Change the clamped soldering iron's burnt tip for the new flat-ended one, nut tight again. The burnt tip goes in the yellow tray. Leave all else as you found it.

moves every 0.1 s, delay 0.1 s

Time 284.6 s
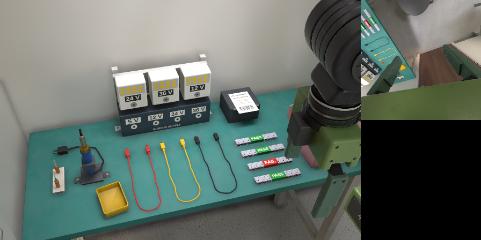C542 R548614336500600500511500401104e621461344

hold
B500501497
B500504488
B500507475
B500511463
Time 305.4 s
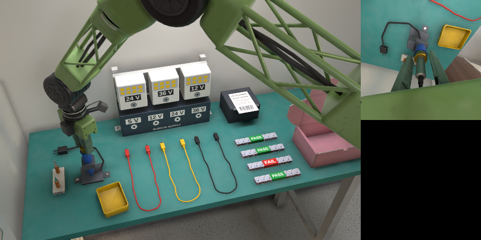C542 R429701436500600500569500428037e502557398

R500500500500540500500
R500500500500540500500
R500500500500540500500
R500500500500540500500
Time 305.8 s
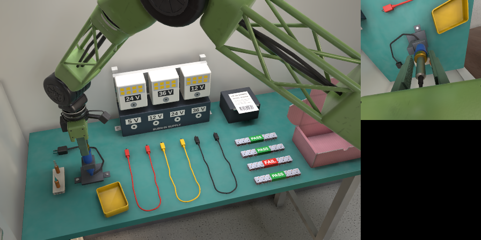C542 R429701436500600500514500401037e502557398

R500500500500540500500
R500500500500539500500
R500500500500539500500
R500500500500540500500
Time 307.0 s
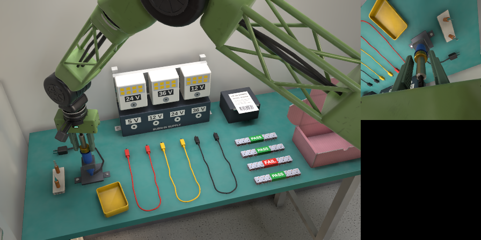C542 R429701436500600500401500513037e502557398

R500500500500540500500
R500500500500540500500
R500500500500539500500
R500500500500539500500
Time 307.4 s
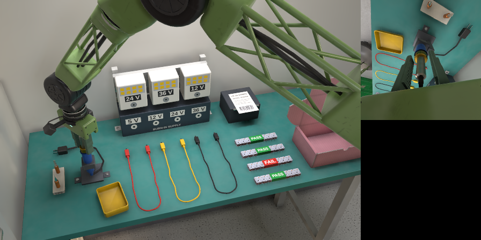C542 R429701436500600500427500568037e502557398

R500500500500540500500
R500500500500540500500
R500500500500537500500
R500500500500533500481
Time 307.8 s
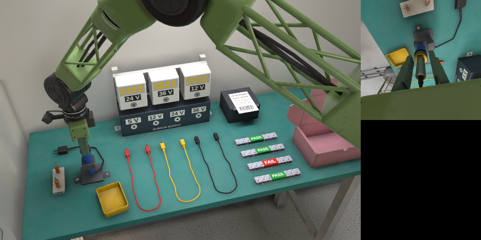C542 R429701436500600500479500598037e502557398

R500500500500524500500
R500500500500515500500
R500500500500508500500
hold
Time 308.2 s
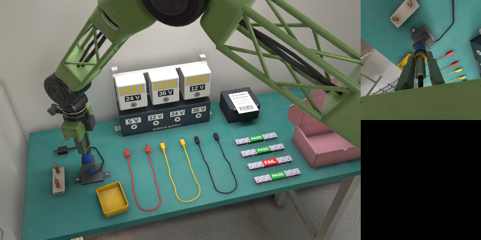C542 R429701436500600500517500599027e502557398

hold
R500500500500486500500
R500500500500472500500
R500500500500465500500
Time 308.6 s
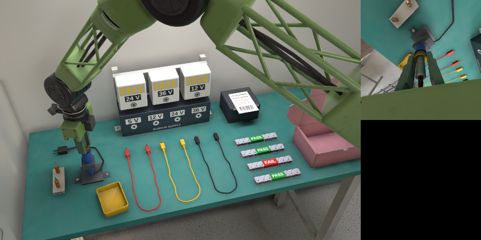C542 R429701436500600500511500599027e502557398

R500500500500462500500
R500500500500461500500
R500500500500460500500
R500500500500460500500
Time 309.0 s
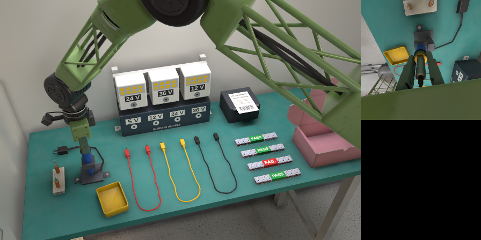C542 R429701436500600500456500590027e502557398

R500500500500460500500
R500500500500460500500
R500500500500460500500
R500500500500460500500
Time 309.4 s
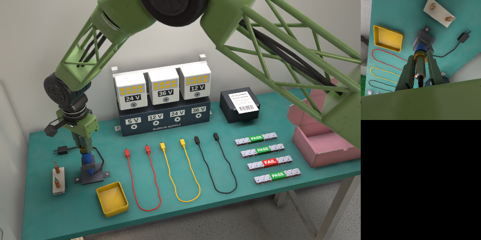C542 R429701436500600500412500548027e502557398

R500500500500460500500
R500500500500460500500
R500500500500460500500
R500500500500460500500
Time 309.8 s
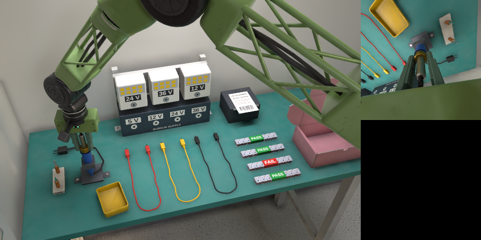C542 R429701436500600500401500488027e502557398

R500500500500460500500
R500500500500460500500
R500500500500460500500
R500500500500460500500
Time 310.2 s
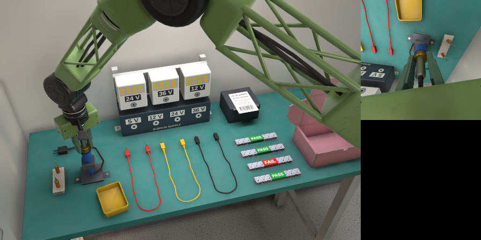C542 R429701436500600500426500433027e502557398

R500500500500460500500
R500500500500460500500
R500500500500460500500
R500500500500460500500
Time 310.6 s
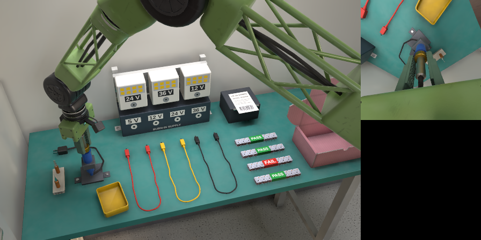C542 R429701436500600500479500402027e502557398

R500500500500460500500
R500500500500460500500
R500500500500460500500
R500500500500460500500
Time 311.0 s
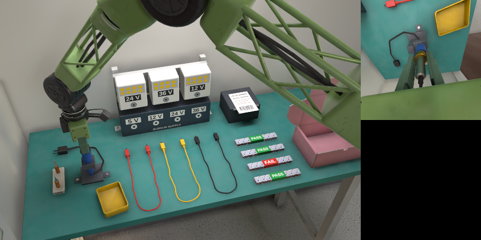C542 R429701436500600500539500408027e502557398

R500500500500460500500
R500500500500460500500
R500500500500460500500
R500500500500462500500
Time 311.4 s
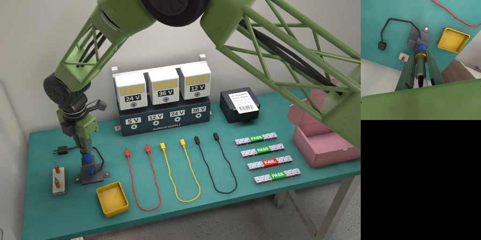C542 R429701436500600500585500448027e502557398

R500500500500466500500
R500500500500472500500
R500500500500481500500
R500500500500496500510
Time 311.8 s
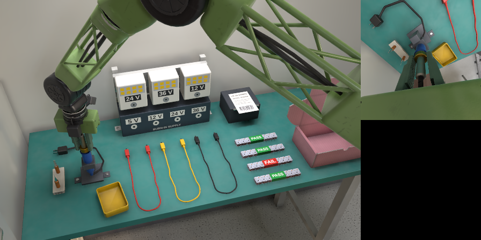C542 R429701436500600500600500497027e502557398

R500500500500514500500
R500500500500529500500
R500500500500536500500
R500500500500539500500
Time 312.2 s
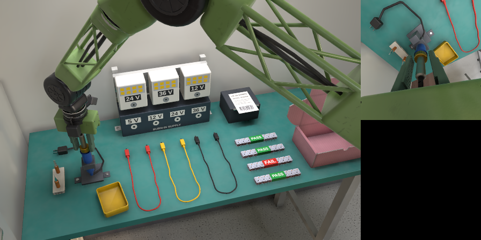C542 R429701436500600500598500480037e502557398

R500500500500540500500
R500500500500540500500
R500500500500540500500
R500500500500540500500
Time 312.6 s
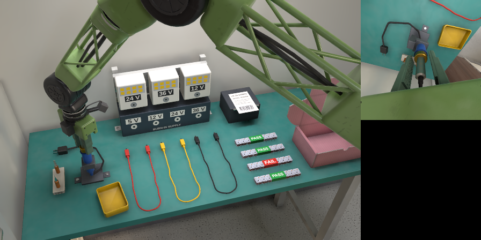C542 R429701436500600500569500428037e502557397

R500500500500540500500
R500500500500540500500
R500500500500540500500
R500500500500540500500
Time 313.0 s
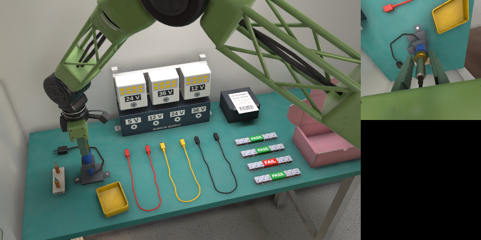C542 R429701436500600500515500401037e502557397

R500500500500540500500
R500500500500540500500
R500500500500539500500
R500500500500539501500
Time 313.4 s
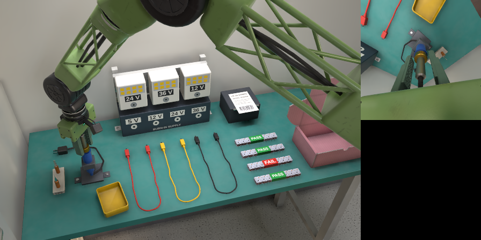C542 R429701436500600500454500411037e502557397

R500500500500540501500
R500499500500540500500
R500500500500540500500
R500500500500540500500
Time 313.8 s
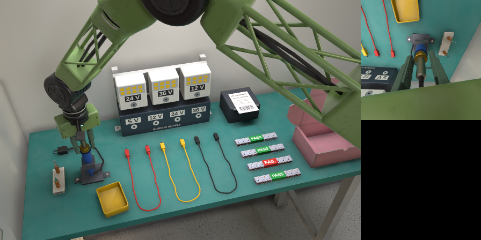C542 R429701436500600500412500453037e502556398

R500500500500540500500
R500500500500540500500
R500500500500540500500
R500500500500540500500
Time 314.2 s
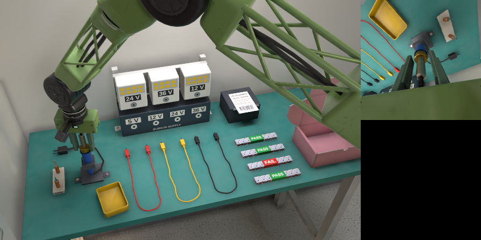C542 R429701436500600500401500513037e502557397

R500500500500540500500
R500500500500540500500
R500500500500540500500
R500500500500540500500
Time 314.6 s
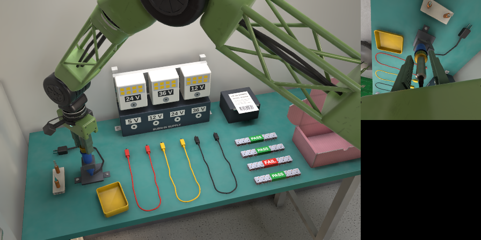C542 R429701436500600500427500568037e502557397

R500500500500539501500
R500500500500539501500
R500500500500537500500
R500500500500533500481
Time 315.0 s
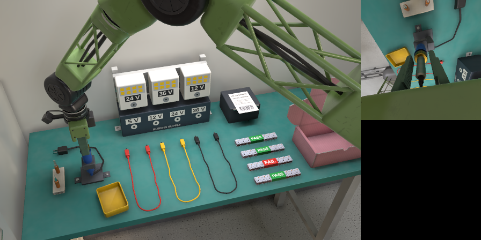C542 R429701436500600500479500598037e502556398

R500500500500524500500
R500500500500515500500
R500500500500508500500
hold
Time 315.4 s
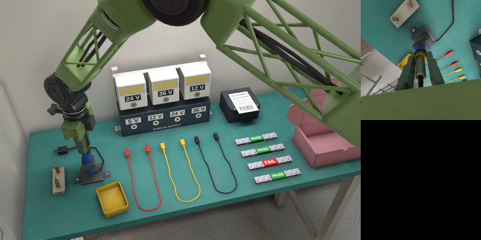C542 R429701436500600500517500599027e502556398

hold
R500500500500486500500
R500500500500472500500
R500500500500465500500
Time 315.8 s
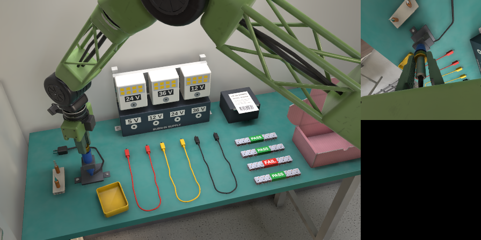C542 R429701436500600500511500599027e502556398

R500500500500462500500
R500500500500461500500
R500500500500461500500
R500500500500461500500
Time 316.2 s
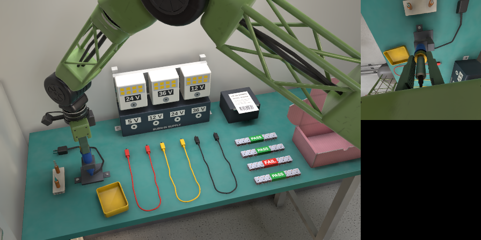C542 R429701436500600500456500590027e502556398

R500500500500461500500
R500500500500460500500
R500500500500460500500
R500500500500460500500
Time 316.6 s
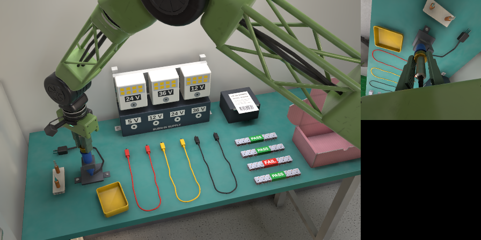C542 R429701436500600500413500549027e502557398

R500500500500460500500
R500500500500461500500
R500500500500460500500
R500500500500460500500
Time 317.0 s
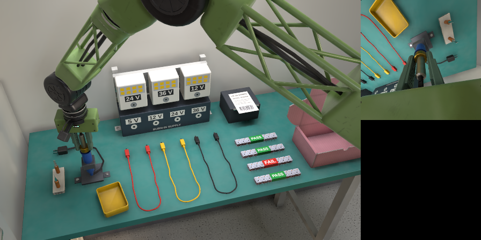C542 R429701436500600500401500490027e502557398

R500500500500460500500
R500500500500459500500
R500500500500459500500
R500499500500460500500
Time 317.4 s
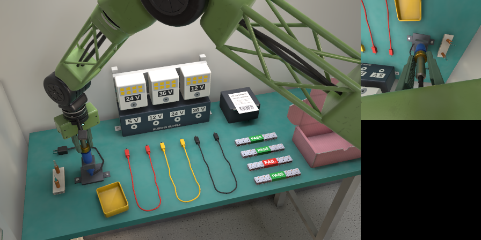C542 R429701436500600500425500433027e502557398

R500499500500460500500
R500499500500459500500
R500499500500459500500
R500498500500459500500
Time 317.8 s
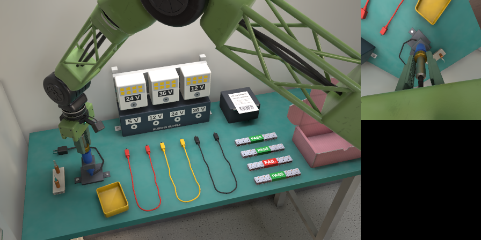C542 R429701436500600500478500402027e502557398

R500498500500460500500
R500498500500460500500
R500498500500459500500
R500498500500459500500
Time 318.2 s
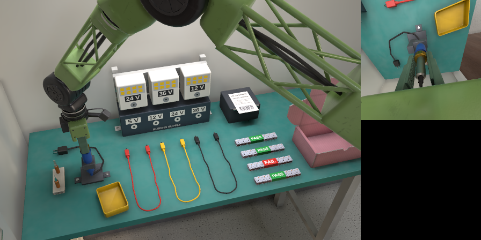C542 R429701436500600500539500408027e502557398

R500497500500460500500
R500497500500460500500
R500497500500459500500
R500497500500459500500
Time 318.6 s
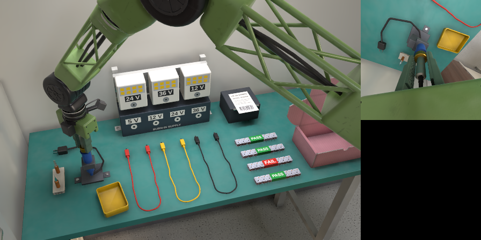C542 R429701436500600500586500449027e502557397

R500497500500459500500
R500499500500460500500
R500500500500462500500
R501499500500465500500
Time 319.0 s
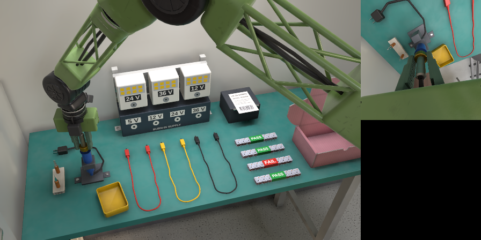C542 R429700436500600500600500509027e502556397

R500500500500472500500
R500500500500482500500
R500500500500491500500
R500499500500496500500
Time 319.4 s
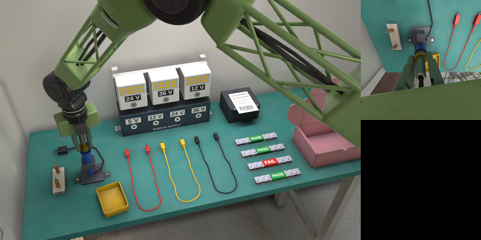C542 R429700436500600500587500549027e503556397

hold
R500500500
hold
R500494500
R500483500
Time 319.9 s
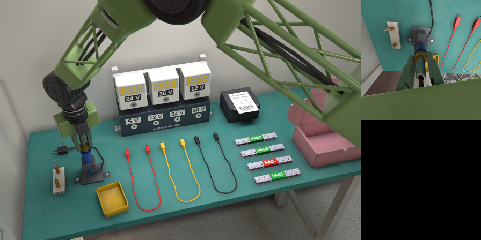C542 R429700436500600500585500552027e503556397

R500472500
R500466500
R500464500
R500464500
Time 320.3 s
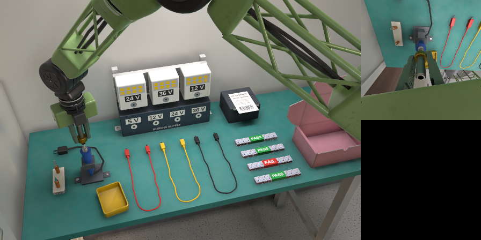C542 R429689436500600500585500552027e506549396

R499469497499502500500
R496477492499504500500
R491488482500507500500
R485499470500510499500
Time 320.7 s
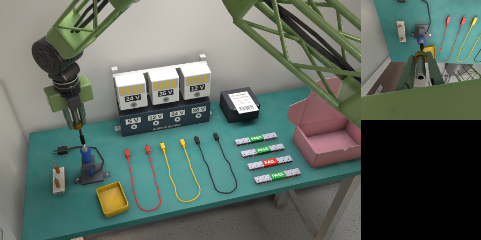C542 R428676434500600500587500549027e510541393

R482511462500512499500
R481523460500513500500
R482531463500514501500
R483537467500514501500
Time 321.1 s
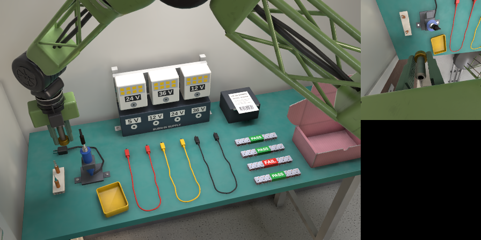C542 R421680419500600500594500533027e504544384

R486542471500514500500
R488545476500514500500
R490548481500514500500
R493550486500514500500
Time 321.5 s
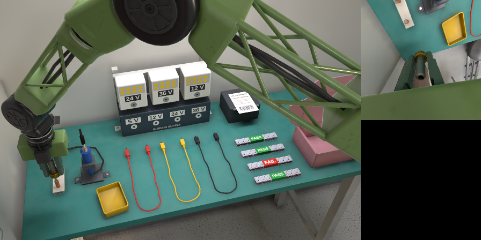C542 R415698406500600500599500512027e494556378

R495550490500513501500
R497548493500513501500
R498543497500511500500
R499536499500506500500
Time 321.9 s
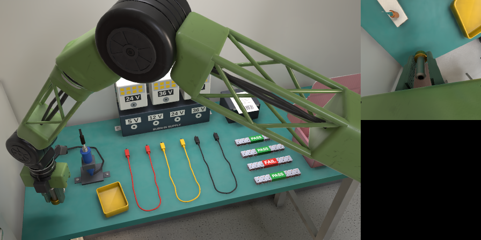C542 R412720401500600500600500491027e486571376

R501527500500503500500
R501518500
R500511500
R499506500
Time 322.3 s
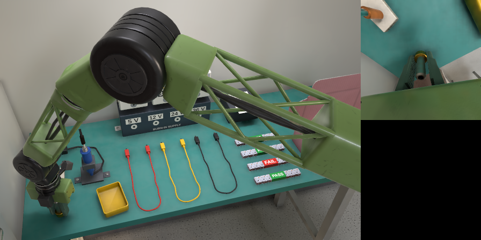C542 R412733401501600500599499485027e483581377

hold
hold
R500501500500500500515
hold
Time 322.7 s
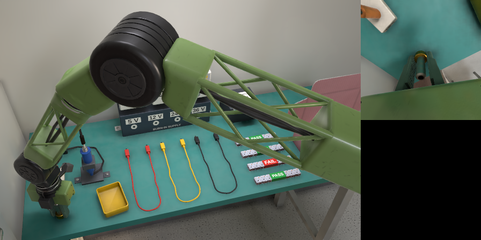C542 R412734401500600500599500485027e482582377

hold
hold
R500498500
R500488500
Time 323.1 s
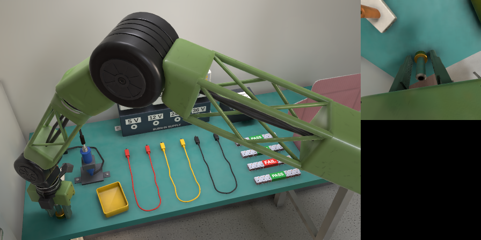C542 R412735401500600500599500485042e482583377

R500476500
R500461500
R501452500498499501490
R501446500494497501500
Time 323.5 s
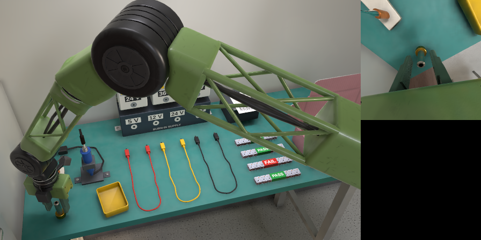C542 R412724401500600500599500485042e485575377

R501445501490494501500
R501446503488493501500
R502446506487493501500
R504447513487493500500
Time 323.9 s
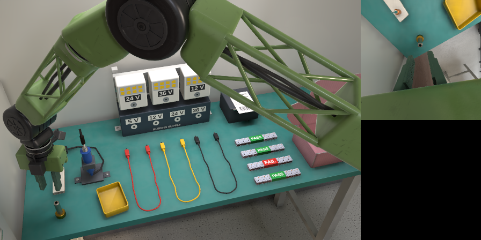C542 R412700401499599487600500492032e493559380

R505451519487493500500
R508457527487493500500
R511464534487492499500
R512476542487493499500
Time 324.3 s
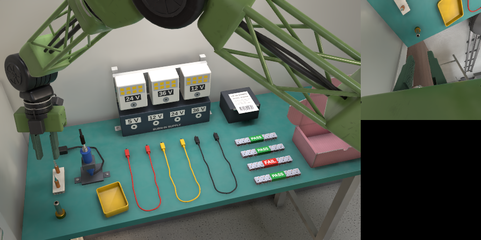C542 R415678409500595469600500503032e501552390

R514488547487493499500
R517503548487493498500
R518515545488493498500
R516526535489494498500
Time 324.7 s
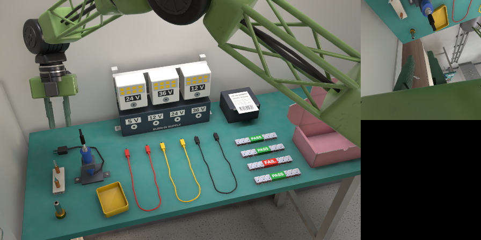C542 R421671429507587451599500514032e504562407

R515532522490494498500
R513534505492495498500
R510531492494496498500
R507524486496498499500
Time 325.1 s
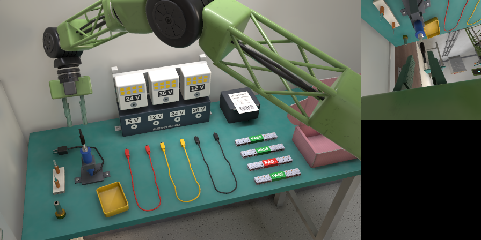C542 R428684439514579440597500522032e504581419

R504519487
R502511492
R501505496501500500468
hold
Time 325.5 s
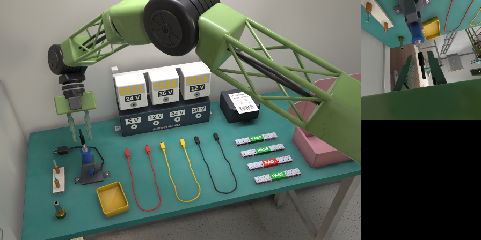C542 R430692434515576437597500524032e502584418

R500501499
hold
hold
hold
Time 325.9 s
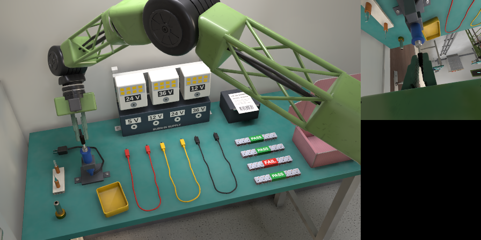C542 R430693434515577438597500524011e502584418

hold
R500492500
R500484500
R500477500
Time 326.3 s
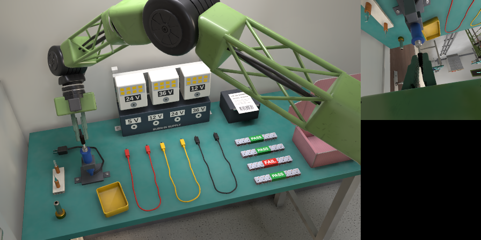C542 R430692433515577438597500524011e502583418

R500478500501500500500
R503481498505500501500
R506487494510501502500
R510497488514501503500
